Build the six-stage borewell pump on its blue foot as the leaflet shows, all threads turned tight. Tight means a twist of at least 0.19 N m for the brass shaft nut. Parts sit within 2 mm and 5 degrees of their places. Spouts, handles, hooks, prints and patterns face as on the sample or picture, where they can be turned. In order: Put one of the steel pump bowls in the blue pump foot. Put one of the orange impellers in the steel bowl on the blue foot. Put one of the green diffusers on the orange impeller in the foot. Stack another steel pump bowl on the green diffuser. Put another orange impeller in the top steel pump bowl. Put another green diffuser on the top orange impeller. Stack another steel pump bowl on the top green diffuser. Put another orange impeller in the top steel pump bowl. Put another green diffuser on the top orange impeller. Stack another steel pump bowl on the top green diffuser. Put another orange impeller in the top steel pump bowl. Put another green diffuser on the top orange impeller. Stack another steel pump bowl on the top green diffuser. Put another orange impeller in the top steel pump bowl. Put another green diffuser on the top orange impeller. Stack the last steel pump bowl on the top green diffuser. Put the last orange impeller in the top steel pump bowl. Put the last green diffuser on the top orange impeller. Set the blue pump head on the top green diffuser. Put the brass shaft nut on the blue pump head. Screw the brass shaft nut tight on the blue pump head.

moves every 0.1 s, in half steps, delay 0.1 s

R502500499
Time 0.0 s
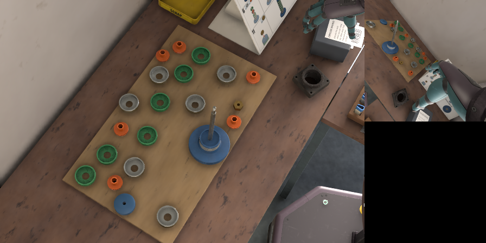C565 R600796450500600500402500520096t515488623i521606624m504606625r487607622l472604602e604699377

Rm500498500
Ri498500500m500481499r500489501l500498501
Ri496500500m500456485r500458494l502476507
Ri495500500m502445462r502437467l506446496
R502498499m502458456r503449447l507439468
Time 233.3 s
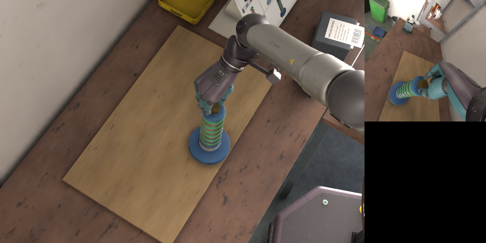C565 R526808402500600500424500435011t515528625i515566626m506544574r490540566l478539560e581711358

Rt503531487i506467485l501500497
Rt504534485i507465483m500500497r500500497
Rm500500497r500500497l501500497
R503498501500504500500m500500497r500500497
R503500501500524500500m500500497r500500497l501501498
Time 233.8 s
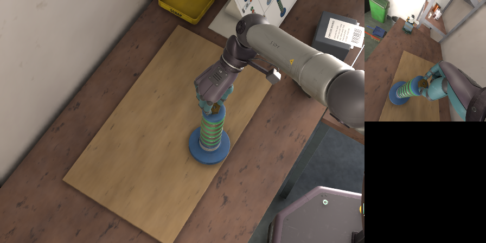C565 R526808402500600500424500435009t515530624i515564625m507544571r490540562l479539556e581711358

R501504502500548500500m500500497r500500497l500500498
R503506501500568500500
R503506501500576500500m500500497r500501497l500500498
R503506501502578499500
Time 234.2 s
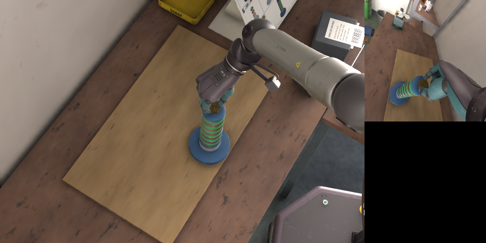C565 R526809402500600499412500453009t515530624i515564625m507544567r490540559l479539554e583708354

R503504501502578499500m500500497
R503504501502578499500r499501499l500501499
R503504501500578500500
R504504502500578500500t506534485i507467484m500501499l500501499
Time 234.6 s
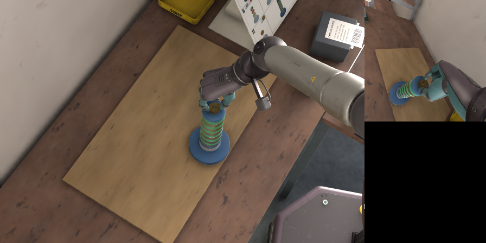C565 R526809402500600500400500495010t514529624i515563625m507544564r490541557l479540552e588705346

R504504502502578499500r500501499l500501499
R504504502502578499500
R504504502502578499500
R504504502502578499500
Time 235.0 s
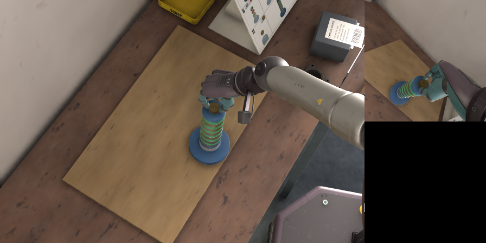C565 R526809402500600499408500539010t513529624i515563625m507545563r490542556l478541551e591705335

R503504501502574499500
R503502501502554499500
hold
R504502502500512500500t510534485r500501500l500501500
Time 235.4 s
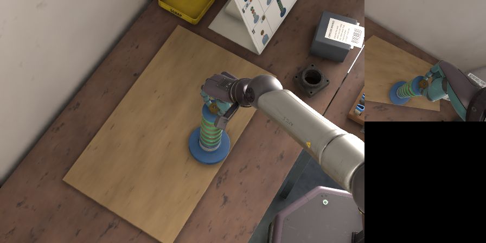C565 R526809402500600500431500572010t512529624i515563625m507545563r490542556l478541551e587716317

hold
hold
hold
Rt505518494i503482494
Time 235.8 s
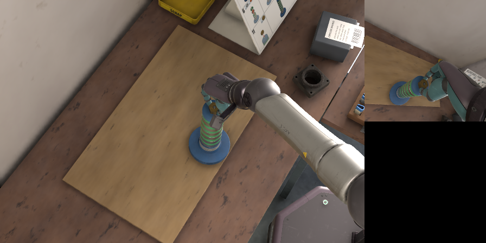C565 R526809402500600500435500576010t513529624i515563625m507545563r490543556l478542551e586718315

Rt499500500i500499500
Rt500498500i500502500
Rt500496500i500504500
Rt501490500i500510500m500500502r500499502l500499501
R504496502t502487500i500515500m500499506r500500504l501498504
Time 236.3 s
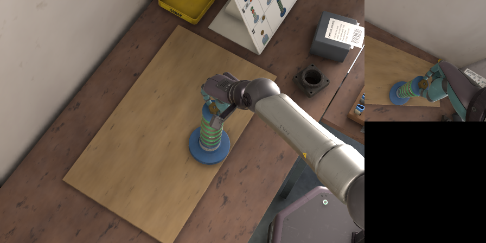C565 R526809402500600500435500576014t512526624i515565625m507545563r490543556l478542551e586718314

R502482503t502491500i500517500r500499504l500499503
R502468503500494500500t502497500i500513499m499500506r500497504l501498505
R502470503500468500500i500501500m499500506r500497504l500500503
R504482502500436500500i500495500r500498504l500500503
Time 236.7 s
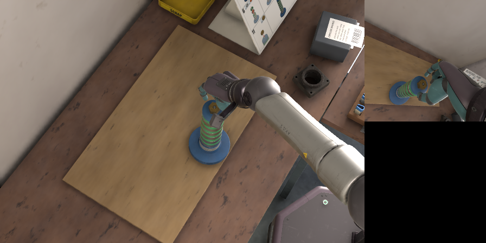C565 R526806402500600500434500575033t514515624i515583625m507544569r490541561l478540555e587718314

R503492505500412500500i500494501r500500502l500500502
R502494503499400503500r500500502
R501492502499394503500
R500492500501390504500r500500502l501500501
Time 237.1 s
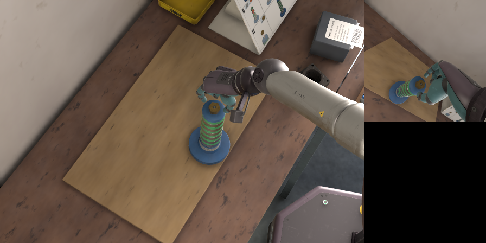C565 R526805402501600499409501542030t515516624i515578625m506544574r490540564l478540558e594704334

R500494500501388502500m500500501r500501501
R501498502499388503500
R504500502498414501500l500499501
R506500501498448501500
